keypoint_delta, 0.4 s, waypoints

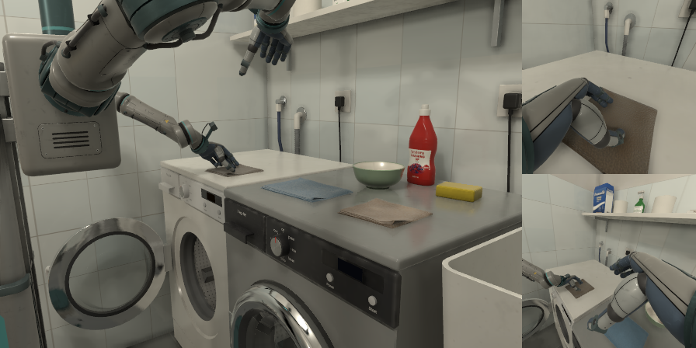R -12 -78 915, -39 76 51, 44 -33 83, 93, tips 15 -10 122, 21 103 119, 4 105 123, -13 105 119, -28 101 98. L -104 240 1323, 65 76 1, -7 7 -100, 55, tips 17 -13 122, 23 -82 123, 7 -83 123, -8 -31 78, -18 -32 70. Camera 1107, 0 20 98, 100 2 0

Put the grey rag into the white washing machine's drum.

R501501501500499500500499500 L501503500499499508498501492t498495500i500502500m499505500r500500499l501500501
